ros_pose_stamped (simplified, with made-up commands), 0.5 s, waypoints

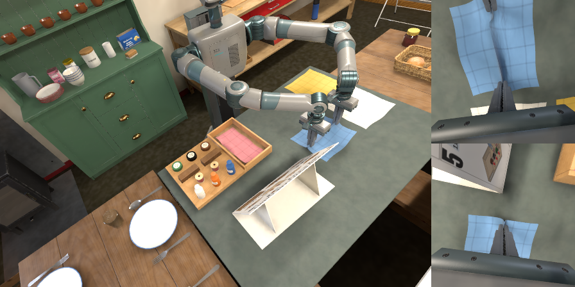R 729 103 30, 0 -1 -100, -98 -20 0, 2. L 690 296 31, 0 0 -100, -98 -20 0, 2. Base. Camera 1268 -492 985, -64 16 -75, 44 88 -19
right_pose: {position: {x: 0.7293, y: 0.1030, z: 0.0302}, orientation: {x: 0.775, y: -0.632, z: 0.001, w: 0.002}}
right_gripper: {position: 0.0025}
left_pose: {position: {x: 0.6902, y: 0.2964, z: 0.0314}, orientation: {x: 0.775, y: -0.631, z: 0.000, w: 0.001}}
left_gripper: {position: 0.0024}
base: {forward: 0.0000, left: 0.0000, turn_left: 0.000}

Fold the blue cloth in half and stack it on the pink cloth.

right_pose: {position: {x: 0.7221, y: 0.1017, z: 0.0967}, orientation: {x: 0.775, y: -0.632, z: 0.002, w: 0.003}}
right_gripper: {position: 0.0032}
left_pose: {position: {x: 0.6830, y: 0.2950, z: 0.0964}, orientation: {x: 0.775, y: -0.632, z: 0.000, w: 0.002}}
left_gripper: {position: 0.0032}
base: {forward: 0.0002, left: -0.0001, turn_left: 0.000}
